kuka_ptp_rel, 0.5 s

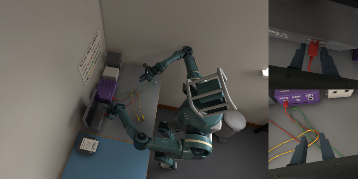R joints 102 78 -95 131 -111 66 48, 456 -278 183, 61 11 -79, 18 -98 0, 26. L joints 91 8 -109 63 -114 55 68, 667 33 52, 57 -1 -82, 0 -100 1, 32. Torso joints 357. Base. Camera 373 539 1271, 9 -54 -84, -98 -21 4

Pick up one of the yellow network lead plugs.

R: PTP_REL {A1 -2.31, A2 0.04, A3 0.36, A4 -1.39, A5 8.33, A6 -7.48, A7 -18.60}
L: PTP_REL {A1 2.87, A2 4.42, A3 0.23, A4 8.98, A5 -1.08, A6 0.88, A7 1.22}
